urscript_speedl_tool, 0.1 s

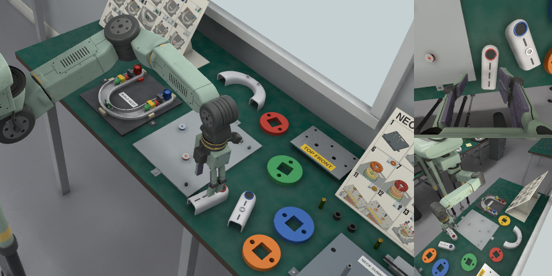R 103 1016 807, -1 100 0, 56 1 -83, 62. Base. Camera 1093, 7 73 68, 99 -10 0

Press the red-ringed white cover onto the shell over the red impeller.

speedl(in_tool([0.013, 0.058, 0.062, 0.00, 0.00, 0.00]), a=5)
rq_move(123)
set_base([0.000, 0.000, 0.00])
